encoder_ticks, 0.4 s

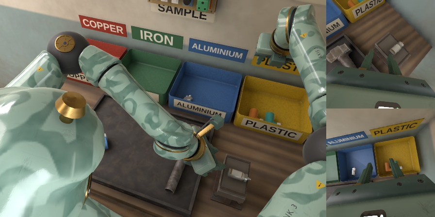R joints 120 25 -101 54 -108 82 -3, 736 -218 253, 50 7 -86, 16 -99 1, 48. L joints 120 -6 -108 104 -134 60 63, 440 -178 118, 45 -46 -77, -73 -68 -2, 39. Torso joints 263. Base. Camera 86 -189 711, 58 29 -76, 45 -89 0
3417,2327,896,2662,814,2983,2012,48,3417,1985,817,3232,522,2736,2761,39,263,0,0,2048

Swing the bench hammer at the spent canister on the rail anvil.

3418,2327,896,2662,814,2983,2013,48,3439,1957,789,3284,403,2898,2961,42,263,0,0,2048
